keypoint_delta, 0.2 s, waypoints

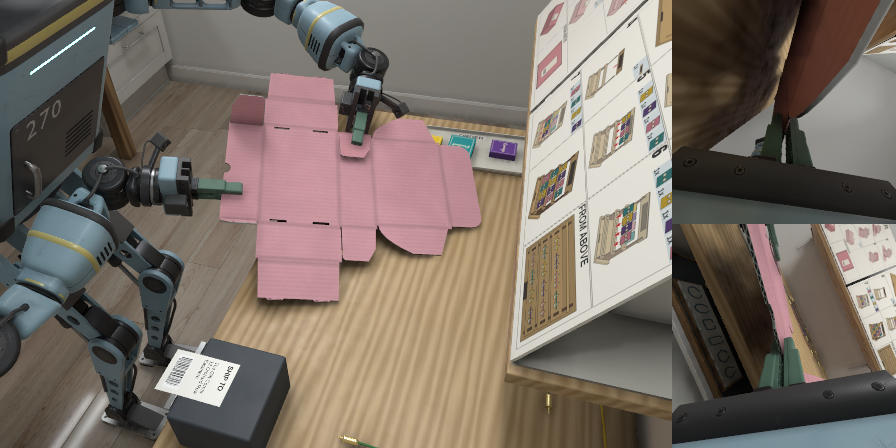R -191 596 722, 98 17 9, 19 -94 -26, 3. L 21 597 859, -15 20 -97, 19 -95 -23, 7. Base. Camera 682, -2 69 73, 100 3 0

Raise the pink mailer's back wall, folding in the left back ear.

R500501501502494498500503500 L500500499499506502501493499 B500500500
